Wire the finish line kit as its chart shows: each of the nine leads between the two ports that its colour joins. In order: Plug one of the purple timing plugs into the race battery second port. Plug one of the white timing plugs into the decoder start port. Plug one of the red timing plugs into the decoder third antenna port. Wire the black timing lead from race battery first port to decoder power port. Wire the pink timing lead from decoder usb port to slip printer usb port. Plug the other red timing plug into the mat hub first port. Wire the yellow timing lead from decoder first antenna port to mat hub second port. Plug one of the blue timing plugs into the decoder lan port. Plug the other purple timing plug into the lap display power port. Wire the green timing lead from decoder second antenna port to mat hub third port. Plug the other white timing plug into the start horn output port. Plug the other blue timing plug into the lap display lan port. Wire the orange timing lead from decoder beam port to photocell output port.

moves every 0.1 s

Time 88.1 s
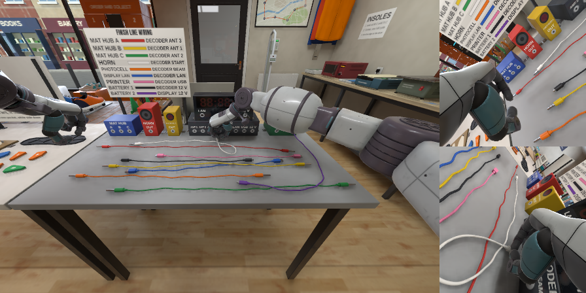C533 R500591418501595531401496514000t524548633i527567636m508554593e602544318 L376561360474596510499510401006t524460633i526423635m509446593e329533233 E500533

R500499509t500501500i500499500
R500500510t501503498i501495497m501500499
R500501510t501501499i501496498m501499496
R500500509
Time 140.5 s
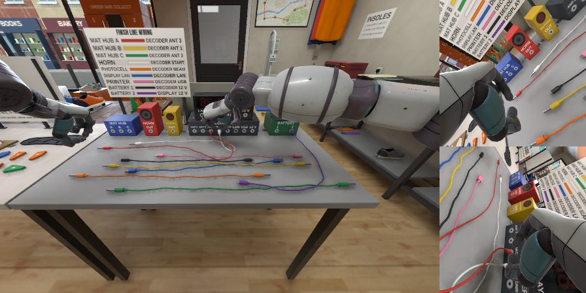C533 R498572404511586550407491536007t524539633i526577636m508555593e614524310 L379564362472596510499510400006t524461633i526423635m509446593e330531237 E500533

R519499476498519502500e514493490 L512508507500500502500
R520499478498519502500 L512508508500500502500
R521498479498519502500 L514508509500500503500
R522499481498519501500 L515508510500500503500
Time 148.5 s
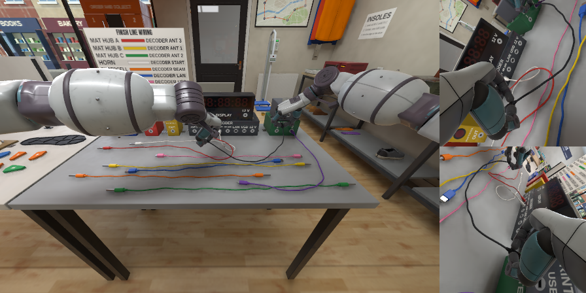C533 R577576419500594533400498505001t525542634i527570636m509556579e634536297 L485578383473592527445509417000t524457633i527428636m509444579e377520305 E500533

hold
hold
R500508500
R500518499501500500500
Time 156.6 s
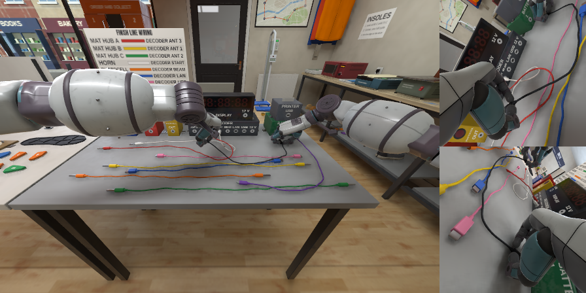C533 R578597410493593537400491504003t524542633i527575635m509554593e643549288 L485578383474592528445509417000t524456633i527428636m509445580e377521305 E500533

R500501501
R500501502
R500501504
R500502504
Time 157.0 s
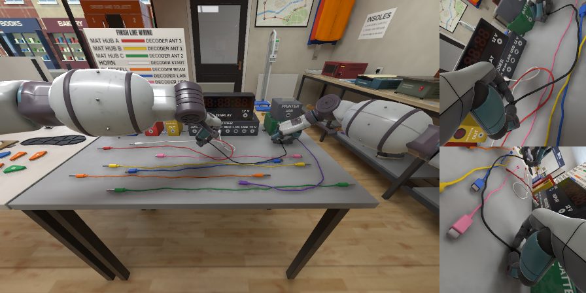C533 R578597411493593537400491503002t524542633i527575635m509554593e642549288 L485578383474592528445509417000t524456633i527428636m509445580e377521305 E500533

R500503502t501499501
hold
Rt500500501
Rt500504501i500496501
hold
Rt500499500i500500501
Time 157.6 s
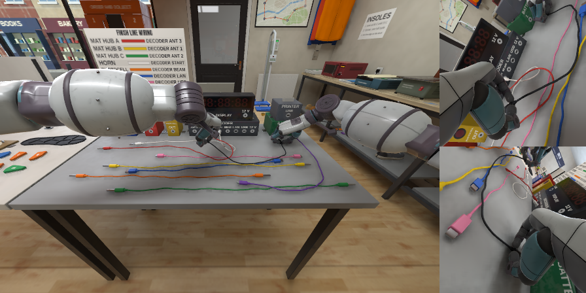C533 R578597412493593537400491503000t524544634i527573636m509554593e642549289 L485578383474592528445509417000t524456633i527428636m509445580e378521305 E500533

Rt501501498i501498498m500500499
Rt501505497i501495497m500500496
Rt501508496i501493496
Rt501507497m500500496
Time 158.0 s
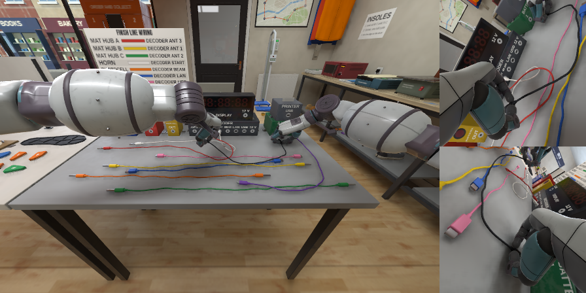C533 R578597412493593537400491503000t524544632i527573634m509554590e642549289 L485578383474592528445509417000t524456633i527428636m509445580e378521305 E500533

Ri501493497m500500496
Rm500500496
Rm500500496
Rm500500496
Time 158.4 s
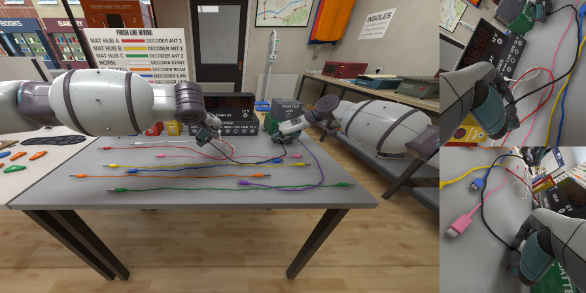C533 R578597412493593537400491503000t524544632i527573634m509554585e642549289 L485578383474592528445509417000t524456633i527428636m509445580e378521305 E500533

R501499500
R501495501m500500496
R500486502499500499500t501506498i501494498
R499477503499500498500t501503499i501497499m500501497e496485506
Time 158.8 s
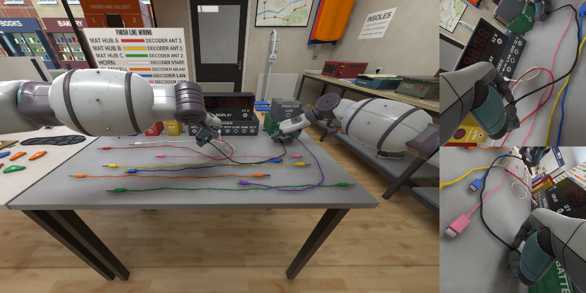C533 R578595412494593536400492504000t524544632i527573635m509555580e641548289 L485578383473592527445509417000t524456633i527428636m509445580e377521305 E500533

R498470508498501496500e491480511
R497467513498501495500e485479517
R496471515498500496500e483482517
R497479514498500497500m500500501
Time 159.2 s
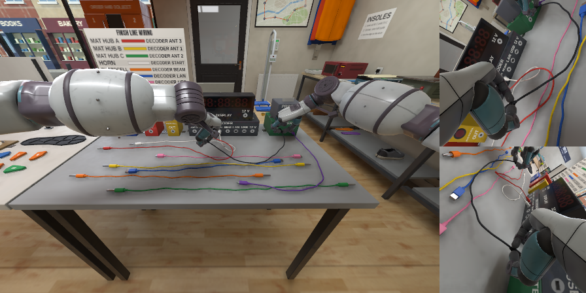C533 R578582416499594534400497504000t524544633i527573635m509555579e636541295 L485578383474592528445509417000t524456633i527428636m509445580e378521305 E500533

R499490509
R500496504
hold
hold
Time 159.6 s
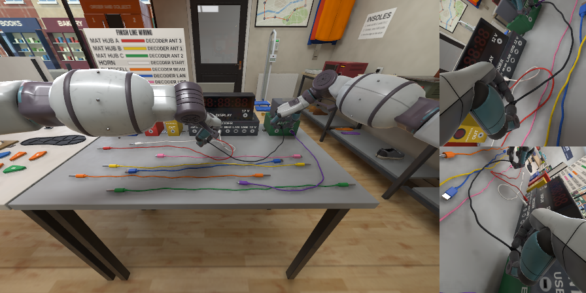C533 R577579419500594533400499504000t524544633i527573635m509555579e633539297 L485578383473592527445509417000t524456633i527428636m509445580e377521305 E500533

hold
hold
R501507499
R501515498500501500500
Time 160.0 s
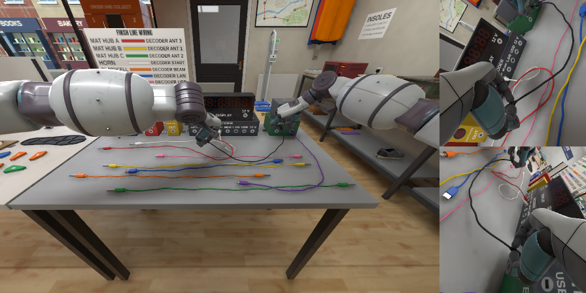C533 R578581418500594533400499505000t524544633i527573635m509555579e634539297 L485578383474592528445509417000t524456633i527428636m509445580e378521305 E500533

R502522499499501500500
R502523501
R501519505
R500512509
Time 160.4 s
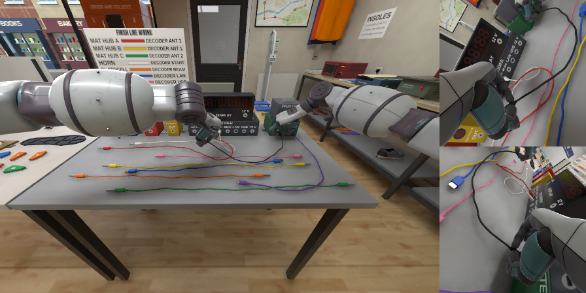C533 R578590419500595532400499505000t524544633i527573635m509555579e633544297 L485578383473592528445509417000t524456633i527428636m509445580e377521305 E500533

R500504507
hold
R500499500500501500500
hold
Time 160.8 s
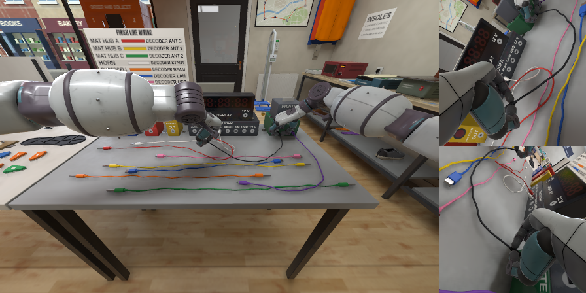C533 R578590421501595532400499506000t524544633i527573635m509555579e632544299 L485578383474592528445509417000t524456633i527428636m509445580e377521305 E500533

R500500500
hold
hold
hold
R501499500
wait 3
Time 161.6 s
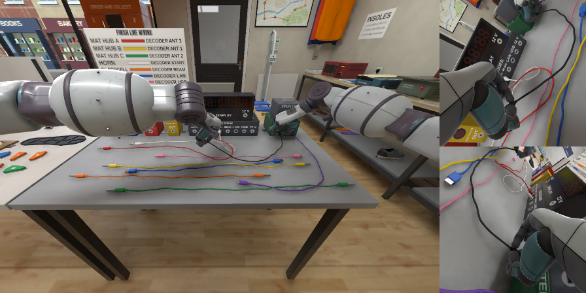C533 R579590421501595532400499506000t524544633i527573635m509555579e632544299 L485578383474592528445509417000t524456633i527428636m509445580e377521305 E500533

R499501502500499500500t501505498i501494497m500500501e498497501
R499501504t501507497i501493496
R499501506i501492496m500500499
R500500506
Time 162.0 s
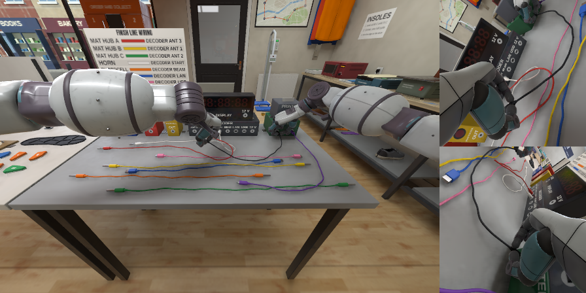C533 R578591423500595532400498505000t524544633i527573635m509555579e631544300 L485578383473592528445509417000t524456633i527428636m509445580e377521305 E500533

R500500505
R500499504501500500500t501509496
R500500504t501510495i502490495
R501500505t501512494i502489494
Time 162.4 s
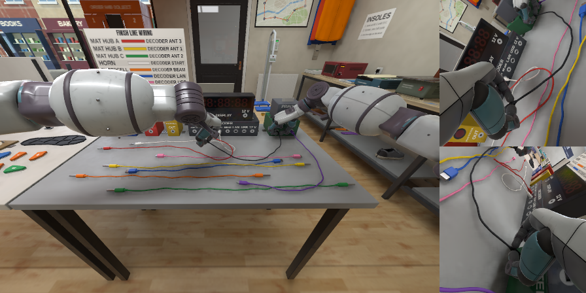C533 R578590424500595533400498505000t525544633i527572635m509555579e629544301 L485578383473592528445509417000t524456633i527428636m509445580e377521305 E500533

R501500505t501514494i502487493
R500500506t501516493i502486492
R500500506t501517492i503484491
R500500506
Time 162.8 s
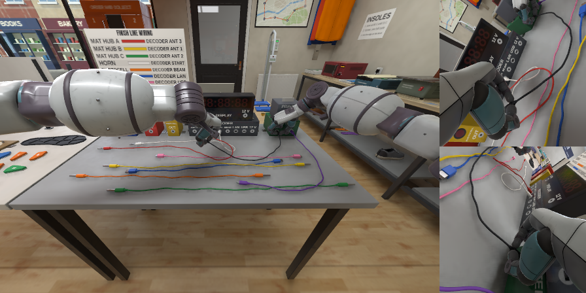C533 R578590425500595532400498505000t527545633i527573635m509555579e628544302 L485578383474592528445509417000t524456633i527428636m509445580e377521305 E500533

hold
R501500505
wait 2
Rt499509496i501491496
R501500504t499500500i500499500
R501500503t500499500i500501500
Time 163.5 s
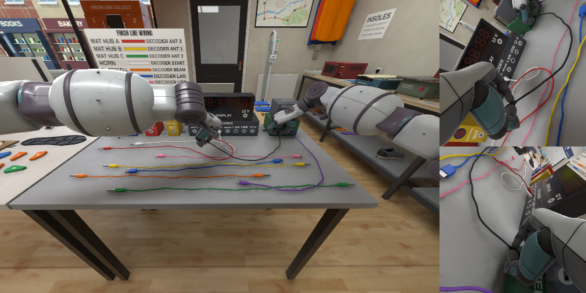C533 R578590425500594533400498505000t527545633i527573635m509555579e628544302 L485578383474592528445509417000t524456633i527428636m509445580e377521305 E500533

R501501501
Rt500499500i500501500
R500500498t500498500i500502500
R500502494499502501500t500496500i500503500
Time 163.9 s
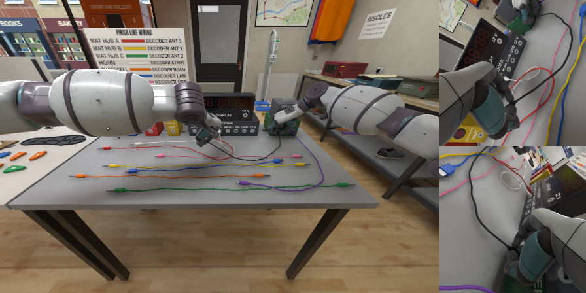C533 R578590425500594533400498505002t527543633i527574635m509555579e628544302 L485578383474592527445509417000t524456633i527428636m509445580e377521305 E500533

R500504491499505501500t500497500
R500504492499506501500t499498500m500499505
R500502494499506502500t498499500m500500507
Rm500500507
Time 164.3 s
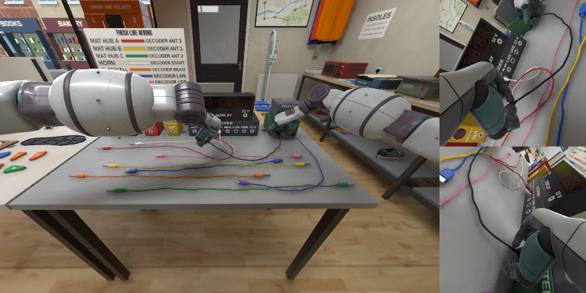C533 R578592422501595531401497513005t526540633i527577635m509555583e632545298 L485578383474592528445509417000t524456633i527428636m509445580e377521305 E500533

R500501499t498500500m500500507
R501501500499500500500t499500500m500500506
Ri499500500m500500505
hold
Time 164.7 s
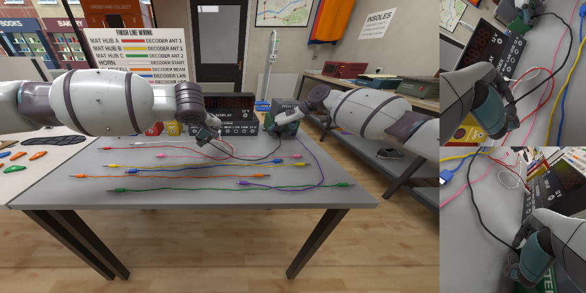C533 R578592421501595530401496514006t525540633i527577635m509555591e633545298 L485578383474592527445509417000t524456633i527428636m509445580e377521305 E500533

R500499500t500502500i500498500m500500502
R500498500t500505500i501495500
R500498500501501500500
Rt500504500i501495500
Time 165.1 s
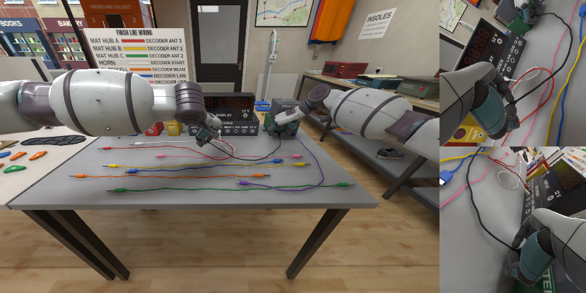C533 R578591422501595531401496514000t525544633i527573635m509555593e633545298 L485578383474592528445509417000t524456633i527428636m509445580e377521305 E500533

Ri500495500
R500500500t499503500i500495500 Lt500497498i501504498
Rt500503500i500498500
R500499501t500502498i500497498m500500499
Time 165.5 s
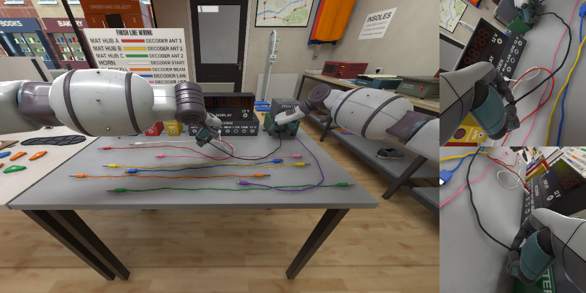C533 R578591422501595531401496515000t524546634i527569636m509555593e633545298 L485578383474592528445509417000t524457633i527428636m509445580e377521305 E500533

R500498501t501510494i502490494m500500496
R500499502t502516491i503484491
R500500503t502518491i503483490m500500496
R500500506i503484490m500500496e496496503
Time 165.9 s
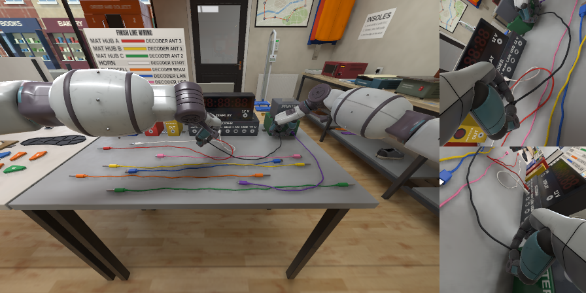C533 R578591422501595531401496515000t525547632i529567635m509555589e633545298 L485578383474592528445509417000t524457633i527428636m509445580e377521305 E500533

R500500508m500500496
R500499510i502484490m500500496
R500499511m500500496
hold
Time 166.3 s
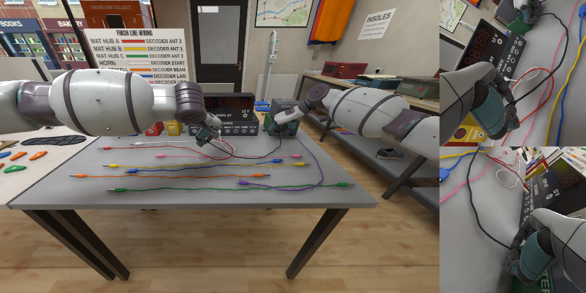C533 R578591424501595530401496514000t526547632i528567635m509555583e631544300 L485578383474592528445509417000t524457633i527428636m509445580e378521306 E500533

R501499509m500500496
hold
hold
R501500507m500501498
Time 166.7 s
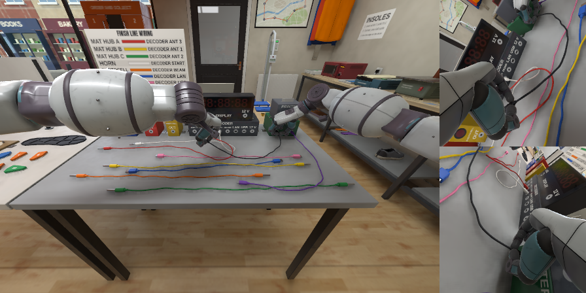C533 R578591424501595531401497514000t526547632i528567635m509555580e631544300 L485578383474592528445509417000t524457633i527428636m509445580e377521306 E500533

R501500504
hold
hold
hold
R500500503t501515492i503486491m500500501
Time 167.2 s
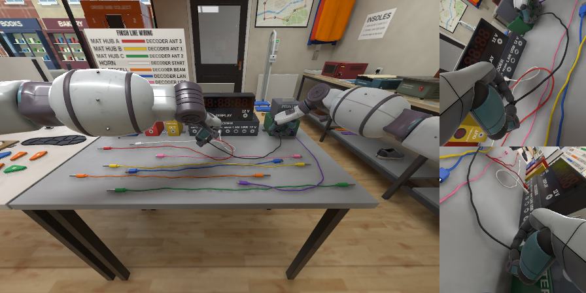C533 R578591423501595531401497514000t525548632i528567635m509556578e632544299 L485578383474592528445509417000t524457633i527428636m509445580e377521306 E500533

R500500501t500507497i501494496m500499506
R500499501t499497500i499504499m500497510
R500498501t499494501i499508500m500499509
R500494500t499493501i499508500m499501508
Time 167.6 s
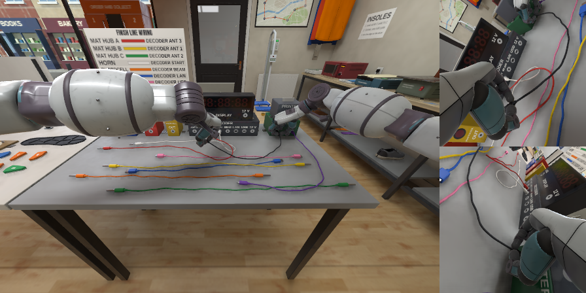C533 R578591423501595531401496515000t525545632i527571634m509553587e632544299 L485578383474592528445509417000t524457633i527428636m509445580e377521305 E500533

R500489499t499497501i499505501m499501506
R499483499502500500500t500497501i499504501m500500503
R499479499505500500500t500498500m500500501
R500477498509501500500e514491488
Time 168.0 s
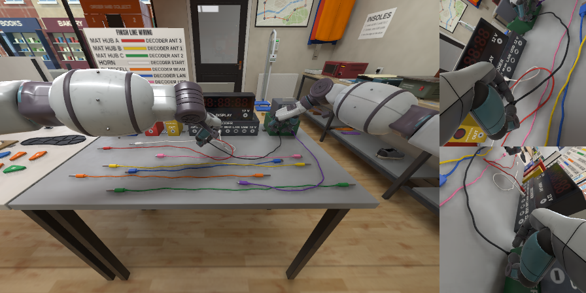C533 R578584423501594534401496515005t524540633i526577636m508554593e634542297 L485578383474592527445509417000t524457633i527428636m509445580e377521305 E500533

R501478496511501500500
R501479494513500500500
R500480494513500500500
R500488496509500500500
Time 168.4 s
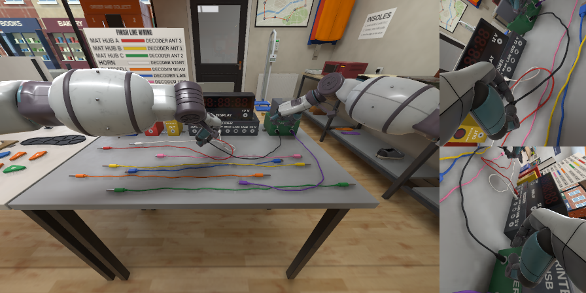C533 R579575421502587550401494515006t524540633i526578636m508555593e641540290 L485578383474592528445509417000t524457633i527428636m509445580e377521305 E500533

hold
hold
hold
R504498490499505502500i500499499
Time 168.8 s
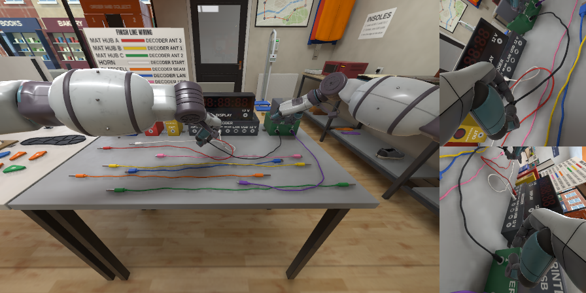C533 R578574421502585553401494514006t524540633i526578636m508555593e643540288 L485578383474592527445509417000t524457633i527428636m509445580e377521305 E500533

R508496479499509502500 L502499500
R514495469499513503500i500499500e525491469 L509495502500502500500
R517495465498516503500e527488463 L518491506500504500500
R520495464497518504500 L527488510499507501500
